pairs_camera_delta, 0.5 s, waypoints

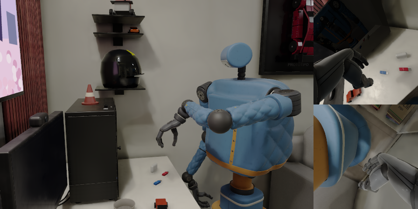R 346 640 1636, 94 33 10, -34 93 13, 35, tips 17 21 124, 26 72 125, 6 72 124, -15 73 121. L 58 202 1276, 2 99 15, 100 -2 1, 43, tips 17 -17 124, 26 -77 125, 6 -77 125, -15 -77 121. Camera 1386, 0 -99 -16

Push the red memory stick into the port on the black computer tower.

R: position x=+0 y=+0 z=+0 thumb thumb_x=+0 thumb_y=+0 thumb_z=+0 index index_x=+0 index_y=+0 index_z=+1 middle middle_x=+0 middle_y=+0 middle_z=+1 ring ring_x=+0 ring_y=+0 ring_z=+0 | L: position x=-13 y=+128 z=+138 rotation rx=+0.8 ry=+32.0 rz=+5.0 grip=+1 thumb thumb_x=+0 thumb_y=+0 thumb_z=+0 index index_x=+0 index_y=+0 index_z=+0 middle middle_x=+0 middle_y=+0 middle_z=+0 ring ring_x=+0 ring_y=+0 ring_z=+0
